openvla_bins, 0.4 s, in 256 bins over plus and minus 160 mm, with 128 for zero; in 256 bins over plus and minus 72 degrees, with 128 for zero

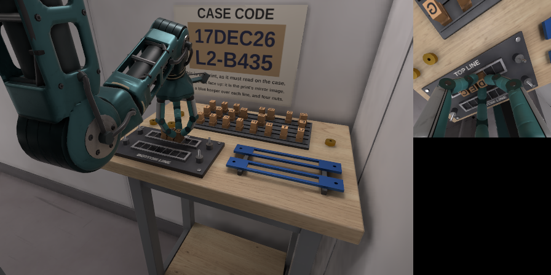R -73 -21 648, 3 87 49, 12 48 -87, 16, tips 0 -18 153, 12 7 152, -16 9 153. Base. Camera 354, -1 -87 -50

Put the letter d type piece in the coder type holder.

128 128 128 128 128 128 30 128 120 130 132 130 129 120 135 132 128 128 128
